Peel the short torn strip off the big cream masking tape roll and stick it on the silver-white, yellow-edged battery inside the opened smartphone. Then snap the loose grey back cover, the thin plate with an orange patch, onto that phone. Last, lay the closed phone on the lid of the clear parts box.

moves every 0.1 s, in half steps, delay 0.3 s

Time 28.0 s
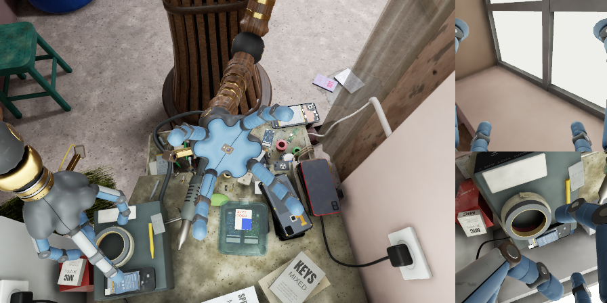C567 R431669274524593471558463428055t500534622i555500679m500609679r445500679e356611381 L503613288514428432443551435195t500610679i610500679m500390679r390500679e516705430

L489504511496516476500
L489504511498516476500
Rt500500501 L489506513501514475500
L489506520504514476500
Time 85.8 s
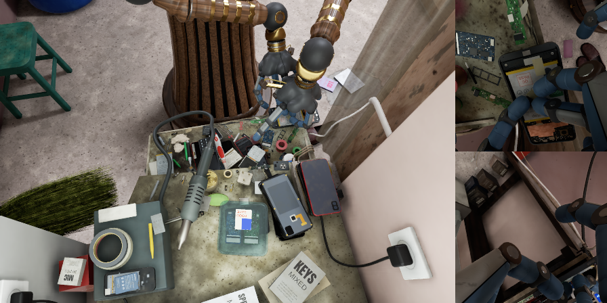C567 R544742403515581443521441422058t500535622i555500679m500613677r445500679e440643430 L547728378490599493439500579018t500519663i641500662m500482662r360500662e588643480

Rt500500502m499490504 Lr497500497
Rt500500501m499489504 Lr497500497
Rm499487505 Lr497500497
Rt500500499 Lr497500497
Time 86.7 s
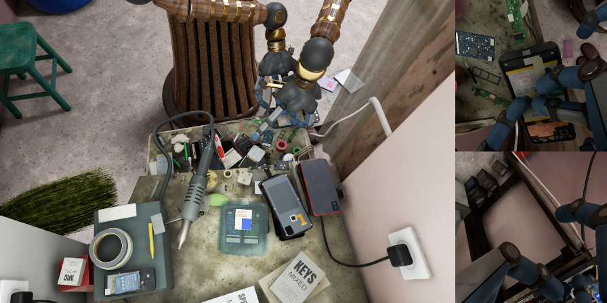C567 R545742403515581443521441422058t500535622i555500679m500613678r445500679e440643430 L547728378490599493439500579022t500521663i646500658m500479663r361500664e588643480

Rt500500499m501487504 Lr498500498
L498496501t500505500m500494500r499500499
L496492499t500511500m500489500
Rm500488504 L493486498t500512501m500487501
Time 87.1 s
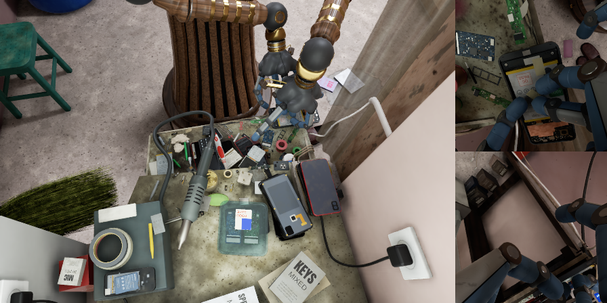C567 R544742403515581443521441422058t500535623i555500679m500612678r445500679e440643430 L547728378490599493439500579022t500521663i646500658m500479663r355500659e588643480

R497502503 L488480495m500491502
R496498501t500500502m499489504 L485474492
R498492501t500500501 L483472492
R498488499m498489504 L485468492
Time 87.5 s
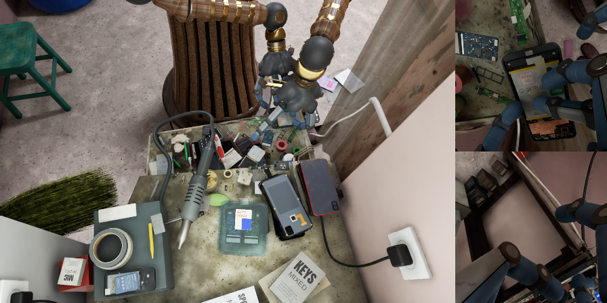C567 R544742403515581443521441422058t500535621i555500679m500612678r445500679e440643430 L546726377490599493439500579045t500533664i646500658m500468663r354500658e588643479

R493486498t500500499 L488462493
R491490496m499494502 L491464496
R488498493m499500501 L493472498
R488506495m499506498 L496482499
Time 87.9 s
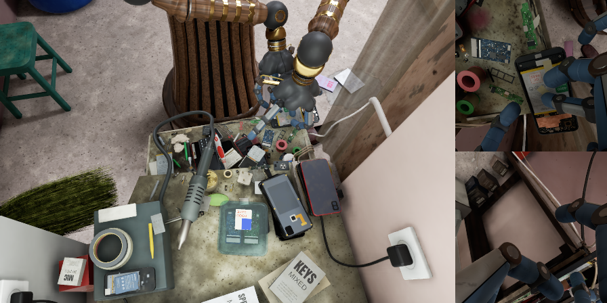C567 R544740402515581443521442422052t500535622i555500679m500606680r445500679e439643429 L543720375490599493439500579049t500534664i646500658m500466664r354500658e587643477

R493512498t500500502m499510496
R496514501t500500501m500511495
R497510503t500500499m500509496
R499506502m501503499
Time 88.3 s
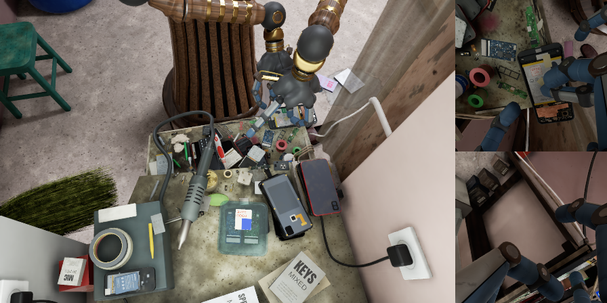C567 R542741401515581444521442421054t500535622i555500679m500608680r445500679e437643429 L542715374490599493439500579049t500534664i646500658m500466664r354500658e586643476

R499502502m501495502
R499496502m501490504
R498490501m501488505
R498486501t500500502e499496490
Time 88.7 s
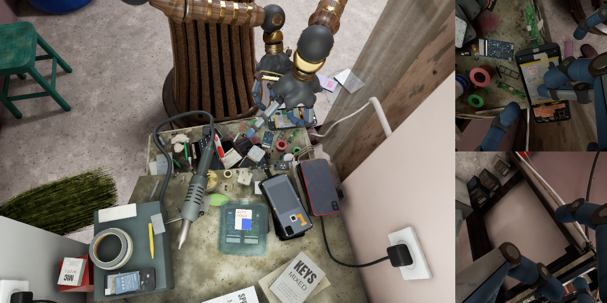C567 R542743401514582444521442421064t500535622i555500679m500618675r445500679e438643429 L542715374490599493439500579049t500534664i646500658m500466664r354500658e586643476

R497480503t500500501m501492503e497496488
R494478516e491500498
R489480536t500500499m500497501e488506509
R483484552m500498501e486508516
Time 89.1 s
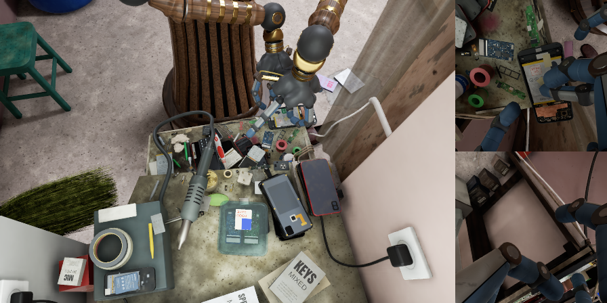C567 R542741401515582444521442421055t500535623i555500679m501609679r445500679e437643429 L542715374490599493439500579049t500534664i646500658m500466664r354500658e586643476

R481488561e486508518
R482492557e490508517
R487494543t500500502e495506512
R490494525t500500501
